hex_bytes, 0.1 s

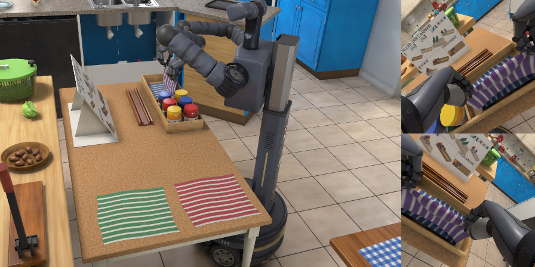R -142 898 2185, 2 100 -7, -92 -1 -39, 0, tips 15 43 123, 21 55 125, 4 53 124, -12 50 122, -27 51 109. L -83 899 2016, -3 100 7, 97 1 26, 0, tips 16 -46 121, 21 -58 126, 4 -55 124, -13 -51 122, -28 -53 109. Base. Camera 1035, 3 52 85, 100 -5 0

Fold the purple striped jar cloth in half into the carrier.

7F983F845800800800FFF8008008008008008008008008008008008008008008007F47C083D800800800FFF800800800800800800800800800800800800800800800800800800
